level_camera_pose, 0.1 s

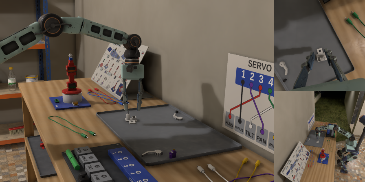R -13 456 1479, 2 99 -16, -99 -1 -16, 42. Base. Camera 540, 0 25 97, 100 -1 0
R497614620502599484401499484042 B500500500

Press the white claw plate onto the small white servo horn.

R497619619502599484401499484042
